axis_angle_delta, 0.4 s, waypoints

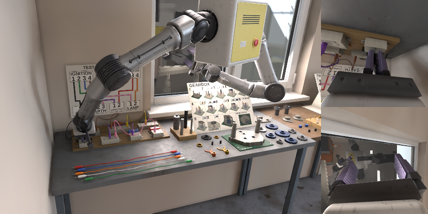R 283 -63 1185, 85 20 48, -52 38 76, 94. L 423 537 826, 50 -24 -83, 43 90 0, 9. Base. Camera -616 1082 1411, 65 -67 -35, -71 -70 3

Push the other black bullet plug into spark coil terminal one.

right position: 0.0 0.0 0.0
left position: -0.1 -0.1 -0.7; rotation: 0.78 0.63 0.03 0.2; gripper: 0.0
base: 0.0 0.0 0.0
